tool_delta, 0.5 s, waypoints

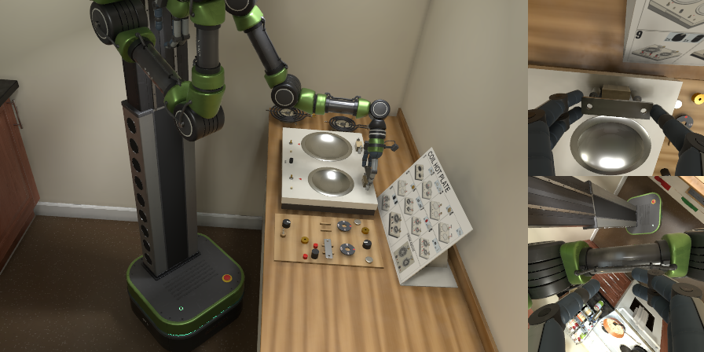R -214 452 1122, -33 88 33, 60 47 -65, 40, tips 0 -29 145, 12 28 146, -12 28 146. L 467 1058 1408, -1 100 0, -4 -1 -100, 83, tips 0 51 145, 12 -49 146, -12 -49 146. Base. Camera 2049, 4 62 79, 100 -6 0

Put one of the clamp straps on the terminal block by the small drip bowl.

R500500500500500500501t500500500i500500500m500500500 L500500512503495500475t500484500i500514500m500514500 B500500500
